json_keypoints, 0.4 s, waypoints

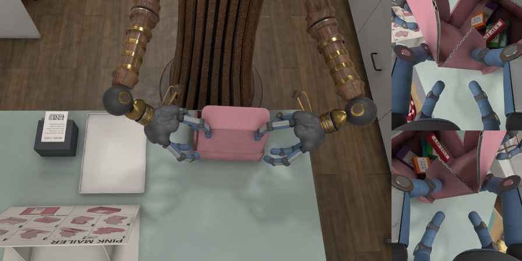R 624 -128 1012, 16 76 -63, 98 -5 19, 80, tips 0 -50 179, 50 1 179, 0 49 179, -50 0 179. L 637 98 1013, 8 -76 -64, -98 6 -19, 80, tips 0 50 179, 50 -1 179, 0 -50 179, -50 0 179. Base. Camera 1035 -171 2040, -40 4 -92, 2 100 4
{"right": {"points": [605.3, -218.9, 1088.2, 575.3, -125.7, 1002.8, 673.0, -130.4, 1021.3], "thumb": [0.0, -49.7, 178.6], "index": [50.0, 0.7, 178.6], "middle": [-0.3, 49.4, 178.8], "ring": [-49.6, 0.1, 178.7]}, "left": {"points": [627.1, 189.7, 1090.4, 587.8, 101.2, 1003.9, 685.4, 95.2, 1023.0], "thumb": [0.0, 49.7, 178.5], "index": [49.6, -0.6, 179.0], "middle": [0.3, -49.5, 178.7], "ring": [-49.7, 0.2, 178.8]}, "base": [0.0, 0.0, 0.000]}

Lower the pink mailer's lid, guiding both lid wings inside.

{"right": {"points": [553.8, -213.3, 1072.1, 552.6, -121.1, 980.7, 639.3, -126.0, 1028.3], "thumb": [0.0, -49.5, 178.7], "index": [49.0, -0.6, 178.6], "middle": [-0.3, 49.5, 178.7], "ring": [-49.6, 0.1, 178.6]}, "left": {"points": [574.0, 190.9, 1074.3, 563.3, 99.4, 982.7, 650.1, 94.9, 1031.0], "thumb": [0.0, 50.7, 179.5], "index": [49.8, 0.0, 179.0], "middle": [0.3, -49.6, 178.6], "ring": [-49.9, 0.2, 178.7]}, "base": [0.2, 0.1, 0.000]}
